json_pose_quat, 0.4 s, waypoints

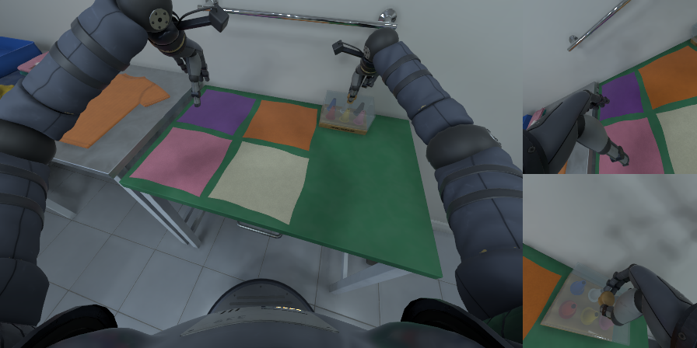R 758 -337 873, -1 0 -100, 90 -44 0, 22, tips 14 27 124, 23 63 125, 6 65 125, -10 43 56, -22 42 51. L 599 147 995, 0 0 -100, -100 0 0, 96, tips 15 12 123, 21 -106 124, 4 -106 125, -13 -107 122, -28 -104 102. Base. Head -1 54. Camera 122 -1 1269, 59 -1 -81, -2 -100 0
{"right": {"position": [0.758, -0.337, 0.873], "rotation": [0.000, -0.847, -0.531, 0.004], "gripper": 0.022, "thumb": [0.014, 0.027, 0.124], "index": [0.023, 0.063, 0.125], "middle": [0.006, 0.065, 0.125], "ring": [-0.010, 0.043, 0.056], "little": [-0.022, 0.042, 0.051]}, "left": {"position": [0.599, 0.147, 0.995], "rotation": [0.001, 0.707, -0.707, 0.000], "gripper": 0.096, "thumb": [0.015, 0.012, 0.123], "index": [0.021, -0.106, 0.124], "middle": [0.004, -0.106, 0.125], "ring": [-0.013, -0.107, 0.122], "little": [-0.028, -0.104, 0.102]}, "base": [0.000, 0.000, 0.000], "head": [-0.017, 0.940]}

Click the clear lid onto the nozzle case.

{"right": {"position": [0.758, -0.338, 0.860], "rotation": [0.001, -0.847, -0.532, 0.006], "gripper": 0.007, "thumb": [0.020, 0.064, 0.107], "index": [0.020, 0.045, 0.118], "middle": [0.006, 0.047, 0.117], "little": [-0.021, 0.042, 0.051]}, "left": {"position": [0.600, 0.146, 0.994]}}
